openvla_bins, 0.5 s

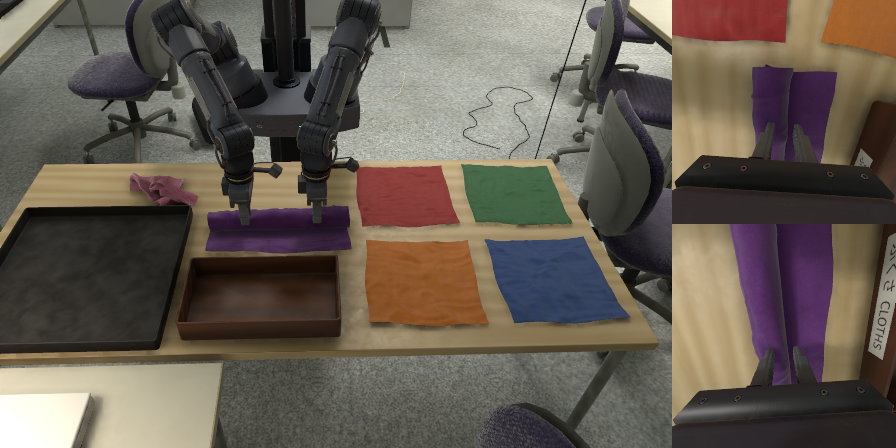R -227 -21 1316, -1 74 67, 4 67 -74, 26. L -48 -26 1325, -2 74 67, 4 67 -74, 26. Base. Camera 927, 1 -74 -67

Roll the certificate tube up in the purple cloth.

128 130 126 128 128 128 60 128 129 125 128 128 128 60 128 128 128
